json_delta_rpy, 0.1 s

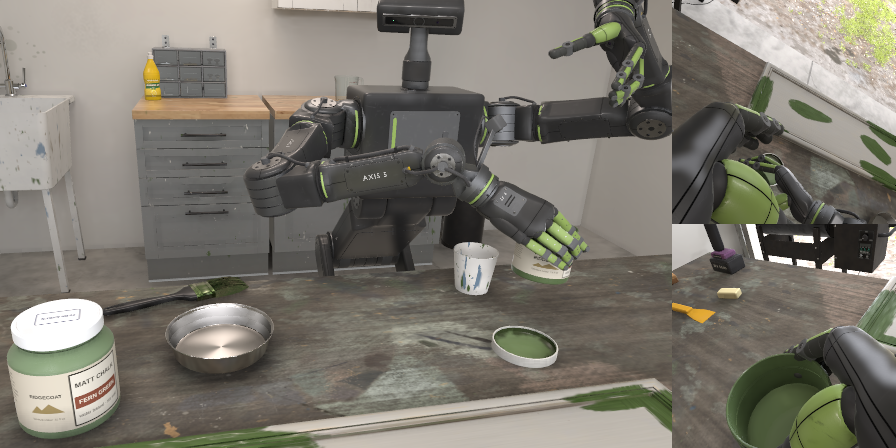R 507 69 936, -24 68 -69, 94 35 2, 90, tips 14 -7 124, 21 102 125, 3 93 126, -12 95 121, -28 106 101. L 469 107 1201, 18 -86 -47, -85 -38 36, 96, tips 15 12 123, 21 -106 124, 4 -106 125, -13 -107 122, -28 -104 102. Camera 1247 -472 1251, -91 22 -34, 22 97 4

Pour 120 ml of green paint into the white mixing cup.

{"right": {"position": {"x": -3.8, "y": -18.0, "z": 4.0}, "rotation": {"roll": -0.7, "pitch": -0.5, "yaw": 2.6}, "grip": 0.78, "middle": {"middle_x": 0.2, "middle_y": 0.6, "middle_z": 1.0}, "ring": {"ring_x": 0.0, "ring_y": -1.5, "ring_z": 0.0}}}
